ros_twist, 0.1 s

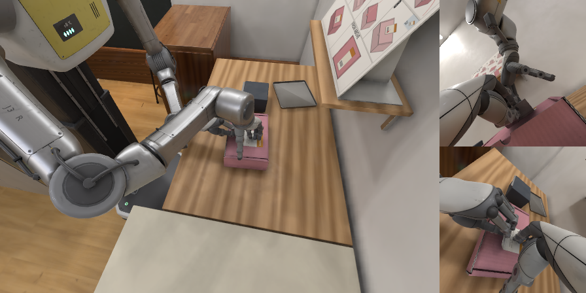R 601 -38 913, 9 -26 -96, 24 94 -23, 104, tips 9 -10 133, 22 111 135, 5 114 135, -12 113 131. L 563 12 910, 86 14 -50, -49 -8 -87, 0, tips 17 -44 134, 25 -58 135, 7 -59 135, -11 -55 131. Base. Camera 642 -453 1478, -18 56 -81, 96 27 -3

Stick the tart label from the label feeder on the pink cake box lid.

right_twist: {linear: {x: -0.007, y: -0.002, z: -0.002}, angular: {x: 0.00, y: 0.00, z: 0.00}}
right_gripper: {position: 0.104}
right_thumb: {thumb_x: 0.000, thumb_y: 0.000, thumb_z: 0.000}
right_index: {index_x: 0.000, index_y: 0.000, index_z: 0.000}
right_middle: {middle_x: 0.000, middle_y: 0.000, middle_z: 0.000}
right_ring: {ring_x: 0.000, ring_y: 0.000, ring_z: 0.000}
left_twist: {linear: {x: 0.000, y: 0.000, z: 0.000}, angular: {x: 0.00, y: 0.00, z: 0.00}}
left_gripper: {position: 0.000}
left_thumb: {thumb_x: 0.000, thumb_y: 0.000, thumb_z: 0.000}
left_index: {index_x: 0.000, index_y: 0.000, index_z: 0.000}
left_middle: {middle_x: 0.000, middle_y: 0.000, middle_z: 0.000}
left_ring: {ring_x: -0.001, ring_y: 0.011, ring_z: -0.003}
cmd_vel: {linear: {x: 0.000, y: 0.000}, angular: {z: 0.00}}
